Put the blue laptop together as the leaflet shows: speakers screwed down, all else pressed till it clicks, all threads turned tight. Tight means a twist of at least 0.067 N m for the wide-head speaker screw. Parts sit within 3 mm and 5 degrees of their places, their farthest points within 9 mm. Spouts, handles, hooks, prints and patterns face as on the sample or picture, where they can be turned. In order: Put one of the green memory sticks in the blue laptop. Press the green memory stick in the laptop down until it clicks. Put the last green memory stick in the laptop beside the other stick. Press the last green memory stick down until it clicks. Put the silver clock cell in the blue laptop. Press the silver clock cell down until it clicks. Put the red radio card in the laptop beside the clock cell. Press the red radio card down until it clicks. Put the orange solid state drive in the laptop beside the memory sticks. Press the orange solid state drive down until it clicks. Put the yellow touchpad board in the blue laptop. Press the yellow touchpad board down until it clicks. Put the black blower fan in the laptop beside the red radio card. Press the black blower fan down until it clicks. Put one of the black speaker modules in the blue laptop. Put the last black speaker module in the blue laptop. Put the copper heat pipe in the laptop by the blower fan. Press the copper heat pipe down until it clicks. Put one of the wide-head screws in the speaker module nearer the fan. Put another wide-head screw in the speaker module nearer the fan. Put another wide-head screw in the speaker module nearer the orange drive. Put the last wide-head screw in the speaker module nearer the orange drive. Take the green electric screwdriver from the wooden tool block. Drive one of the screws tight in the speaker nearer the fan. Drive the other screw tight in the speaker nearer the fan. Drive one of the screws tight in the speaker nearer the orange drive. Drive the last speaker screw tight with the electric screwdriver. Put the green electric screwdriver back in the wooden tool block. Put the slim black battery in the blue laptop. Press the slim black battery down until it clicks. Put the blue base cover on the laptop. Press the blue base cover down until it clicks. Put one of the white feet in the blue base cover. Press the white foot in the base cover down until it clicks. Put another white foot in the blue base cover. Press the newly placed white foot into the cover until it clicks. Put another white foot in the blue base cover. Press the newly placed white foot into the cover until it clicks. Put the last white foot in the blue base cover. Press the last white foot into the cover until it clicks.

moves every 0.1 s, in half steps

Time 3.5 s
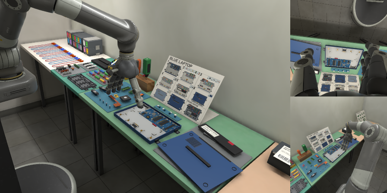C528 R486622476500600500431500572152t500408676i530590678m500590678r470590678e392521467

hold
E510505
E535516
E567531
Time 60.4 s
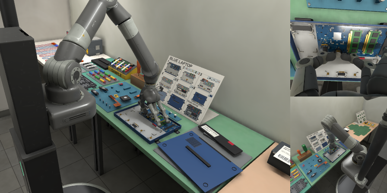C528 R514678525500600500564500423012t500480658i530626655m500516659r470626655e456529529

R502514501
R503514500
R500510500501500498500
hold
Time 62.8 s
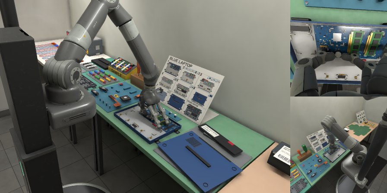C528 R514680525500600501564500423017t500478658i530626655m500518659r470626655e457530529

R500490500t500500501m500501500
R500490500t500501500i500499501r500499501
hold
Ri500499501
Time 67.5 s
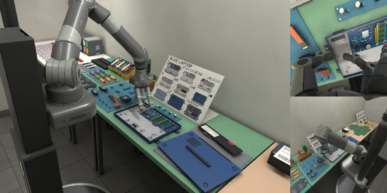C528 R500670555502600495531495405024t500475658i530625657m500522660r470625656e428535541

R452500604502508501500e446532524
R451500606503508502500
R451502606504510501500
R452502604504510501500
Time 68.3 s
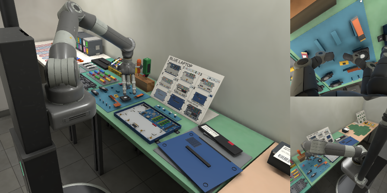C528 R478671602501600498516498401024t500475658i530625657m500522660r470625656e411551550

R452504604502508501500
R453506603504508501500
R458506589504508501500e494552518
R467506575504508501500
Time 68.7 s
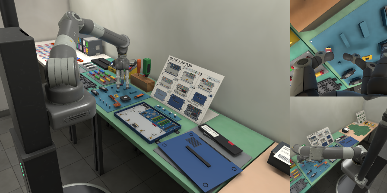C528 R469672621501600498510498401024t500475658i530625657m500522660r470625656e409563554

R477504556
R487502533504502501500
R495500514
hold
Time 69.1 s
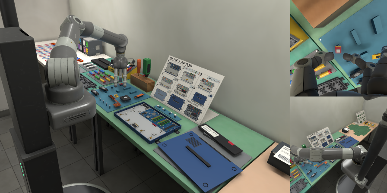C528 R465672630500600500508500400024t500475658i530625657m500522660r470625656e410568556

R500500500500500500500
hold
hold
hold
hold
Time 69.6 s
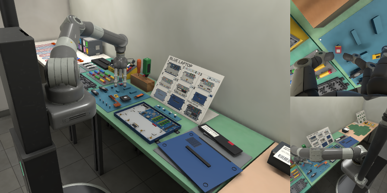C528 R465672630500600500508500400024t500475658i530625657m500522660r470625656e410568556

R500516500
R499532502502500501500
R499536502
R502528501
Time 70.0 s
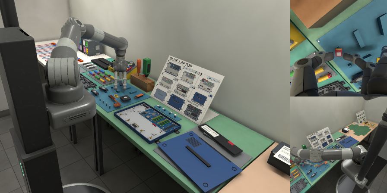C528 R465679630500600501508501400024t500475658i530625657m500522660r470625656e411571557

R500516500
hold
hold
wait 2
Rt500506500m500496500
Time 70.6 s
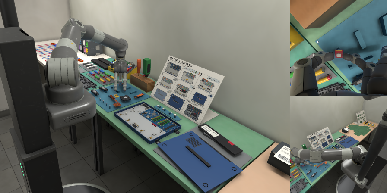C528 R465680630500600501508501400023t500476658i530625657m500522660r470625656e411572557

Rm500495500
Rt500506500m500495500
Rt500504500m500495500
Rt500500498i500499501m500497498r500498502
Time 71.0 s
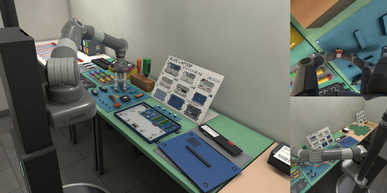C528 R465680630500600501508501400014t500481659i530625657m500518661r470625656e411572557

Rt500502497i500494505m500494496r500494505
Rt500503497i500493506m500492495r500493506
Ri500492506r500492506
Rt500505498i500492506r500492506
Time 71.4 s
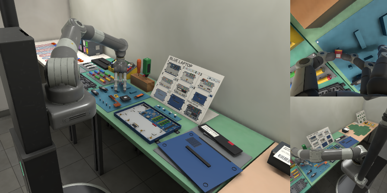C528 R465680630500600501508501400014t500480658i530617663m500517660r470617663e411572557

Ri500492506r500492506
Ri500492505r500492505
Rt500505497i500505496r500505496
Ri500505496r500505496
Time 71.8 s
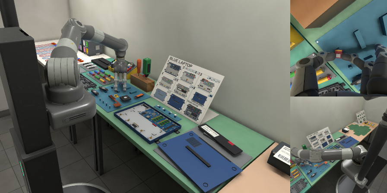C528 R465680630500600501508501400014t500480658i530613666m500517660r470614665e411572557

Rr500505496
Ri500505496r500505496
Ri500505496r500505496
hold
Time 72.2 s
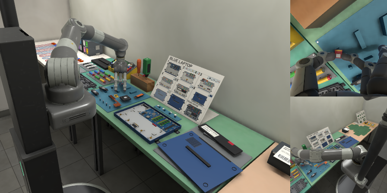C528 R465680630500600501508501400014t500480658i530619661m500517660r470621660e411572557

Ri500503498
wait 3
R502484494
R508468483500498500500
R521464450500490500500
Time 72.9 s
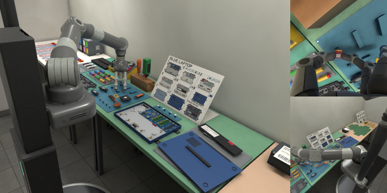C528 R466677629500600501508501400014t500480658i530621659m500517660r470622659e411569556

R538472415497484500500
R545476396497482500500
R548482390498480499500
R548488390498480499500e511442476
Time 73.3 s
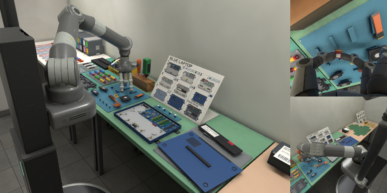C528 R475671608500600501522501402014t500480658i530621659m500517660r470622659e411553551

R550494387497480500500e520450478
R552498388497480500500
R550498390498480499500
R549500388497480498500
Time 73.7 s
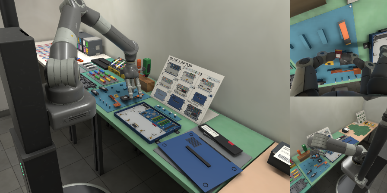C528 R486671583501600501537500407014t500480658i530621659m500517660r470622659e417541545

R548500390496480499500
R549502388497480500500
R549504388498482499500
R549506388498482499500
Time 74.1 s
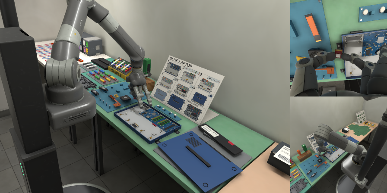C528 R497671558501600500551499414014t500480658i530621659m500517660r470622659e429532539

R548508393497480500500
R543512402497482500500e556488480
R535516419498486499500e548494487
R521522450498492499500e538502494
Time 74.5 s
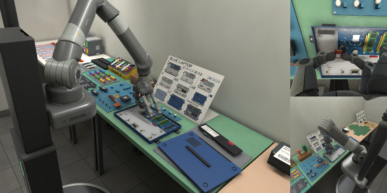C528 R506674537501600499562498422014t500480658i530621659m500517660r470622659e442528533

R509524479
R502516494
R501504498498500499500
hold
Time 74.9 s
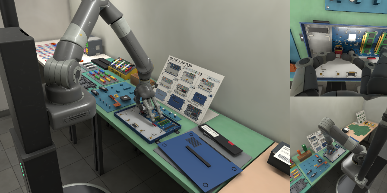C528 R507677534502600498563498423014t500480658i530621659m500517660r470622659e446530534

R500500500
R500502500
R500508500
R502516501500498500500
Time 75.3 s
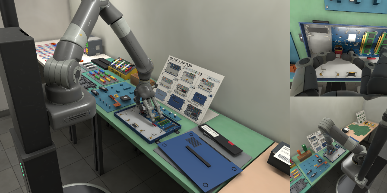C528 R507678534502600498563497423014t500480658i530621659m500517660r470622659e446530534

R502518501
R500512500
R500506500i500503497r500501499
Rt500503499
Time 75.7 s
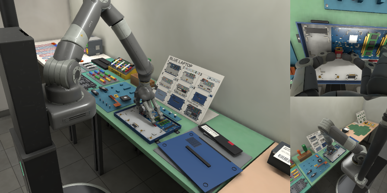C528 R507680534502600498564497423015t500480657i530622659m500518660r470622659e447532535

Ri500502498
hold
Rt500502500i500499501m500494497
Rt500501500m500498499
Rt500499500i500499500m500501500
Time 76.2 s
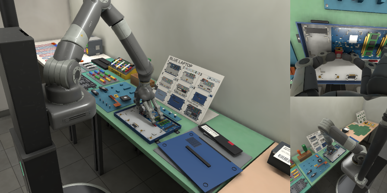C528 R507680534502600498564497423015t500480657i530623658m500518660r470623658e447532535

Rt500498500i500500499m500502500
Ri500501499
R501500498
R500498500
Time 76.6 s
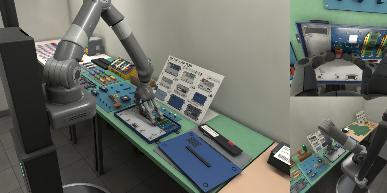C528 R508680534502600498564497423017t500479656i530624657m500520660r470623658e447532535

R500492500
R500488500t500499501
Rr500501500
Ri500501500r500501499
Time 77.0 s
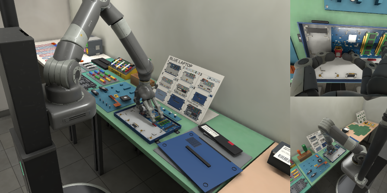C528 R508679534502600498564497423019t500478657i530624657m500520660r470624657e447531534

Rr500501499
Rt500500501
R501500498498500499500
R507498491494500495500t500500501
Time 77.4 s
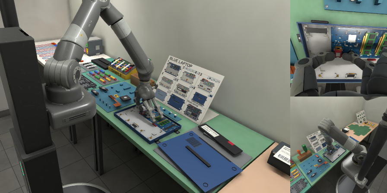C528 R508679534503600497564496423019t500478658i530625657m500520660r470624657e446531535

R511496483489500491500
R512498481489500491500
R509502485492500491500
R507506491
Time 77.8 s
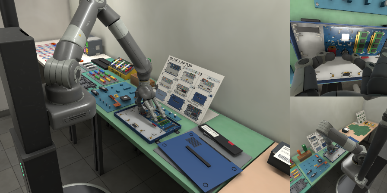C528 R510679530509599490564487424019t500478658i530625657m500520660r470624657e442534538

R502508497
R501510498
R501514498497500500500
R501518498t500499501
